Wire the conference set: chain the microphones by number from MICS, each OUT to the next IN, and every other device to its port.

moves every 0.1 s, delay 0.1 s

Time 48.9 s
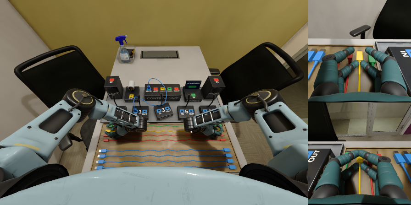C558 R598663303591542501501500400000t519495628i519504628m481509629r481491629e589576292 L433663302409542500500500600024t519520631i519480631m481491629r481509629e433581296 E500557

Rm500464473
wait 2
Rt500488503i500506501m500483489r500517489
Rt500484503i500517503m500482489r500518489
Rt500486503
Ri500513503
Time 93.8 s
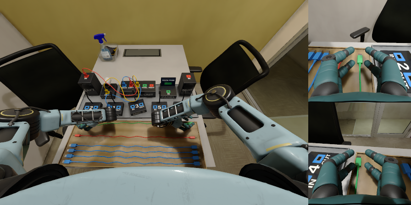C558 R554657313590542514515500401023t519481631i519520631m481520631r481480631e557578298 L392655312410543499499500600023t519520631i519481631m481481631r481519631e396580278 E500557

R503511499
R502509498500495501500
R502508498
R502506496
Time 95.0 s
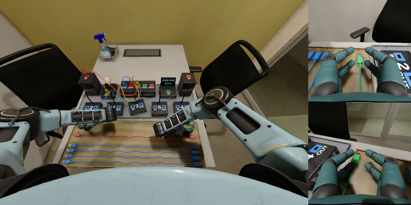C558 R556661310586542528530501405023t519481631i519520631m481520631r481478631e558580298 L392655312410543499499500600023t519520631i519481631m481481631r481519631e396580278 E500557

R495480507499522500500
R496486506500518500500r500498500
R498493503500511500500
Rr500499501
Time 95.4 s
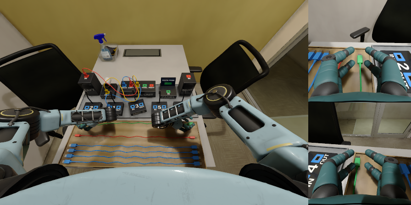C558 R554655312590543509510500400023t519481631i519520631m481520631r481481630e558578298 L392655312410543499499500600023t519520631i519481631m481481631r481519631e396580278 E500557

R501499499
hold
hold
hold
R505502500500494500500
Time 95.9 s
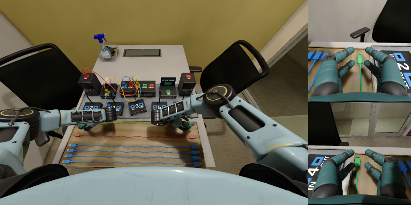C558 R554655312590542505506500400023t519481631i519520631m481520631r481480631e558578298 L392655312410543499499500600023t519520631i519481631m481481631r481519631e396580278 E500557

R510505502500488500500
R515509503500482500500
R518511504500479500500
R514512502500483500500
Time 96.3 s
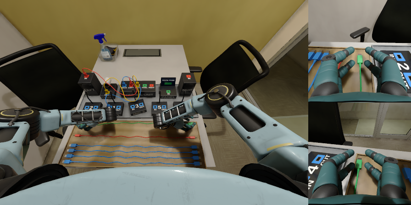C558 R557657313589542518519500402023t519481631i519520631m481520631r481480631e559577299 L392655312410543499499500600023t519520631i519481631m481481631r481519631e396580278 E500557

R509512501
R504510498500495500500
R502506496
R501503492
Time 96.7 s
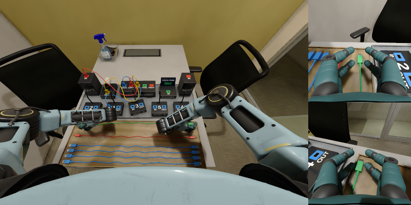C558 R560660314586542528531500405023t519481631i519520631m481520631r481480631e560578299 L392655312410543499499500600023t519520631i519481631m481481631r481519631e396580278 E500557

R501501489
R501500487
R501499488
R500497491500501500500r500501499
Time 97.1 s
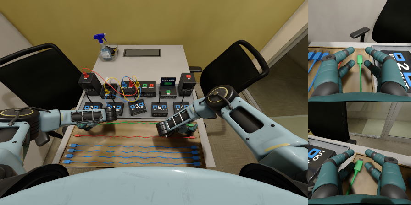C558 R560661311586542529532500405023t519481631i519520631m481520631r481480632e560578298 L392655312410543499499500600023t519520631i519481631m481481631r481519631e396580278 E500557

R497494496500502500500
R492489500500508500500
R487486502500515500500
R485485502500520500500
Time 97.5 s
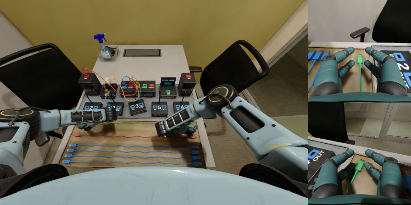C558 R558659310587542525527500404023t519481631i519520631m481520631r481481631e560578298 L392655312410543499499500600023t519520631i519481631m481481631r481519631e396580278 E500557

R486487502500520500500
R491491501500515500500
hold
hold
